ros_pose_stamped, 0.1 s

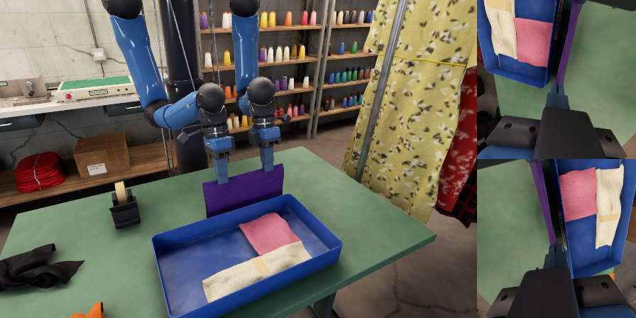R 535 -74 139, 26 0 -97, 97 0 26, 2. L 534 74 140, 25 0 -97, -97 0 -25, 2. Base. Camera 1117 -287 548, -79 36 -49, 42 91 -1
right_pose: {position: {x: 0.5347, y: -0.0738, z: 0.1390}, orientation: {x: 0.702, y: 0.700, z: 0.091, w: 0.092}}
right_gripper: {position: 0.0019}
left_pose: {position: {x: 0.5343, y: 0.0743, z: 0.1395}, orientation: {x: -0.701, y: 0.702, z: -0.089, w: 0.091}}
left_gripper: {position: 0.0019}
base: {forward: 0.0000, left: 0.0000, turn_left: 0.000}

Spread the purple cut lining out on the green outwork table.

right_pose: {position: {x: 0.5345, y: -0.0768, z: 0.1386}, orientation: {x: 0.702, y: 0.700, z: 0.090, w: 0.093}}
right_gripper: {position: 0.0029}
left_pose: {position: {x: 0.5350, y: 0.0712, z: 0.1392}, orientation: {x: -0.701, y: 0.702, z: -0.090, w: 0.091}}
left_gripper: {position: 0.0029}
base: {forward: -0.0001, left: 0.0000, turn_left: 0.000}
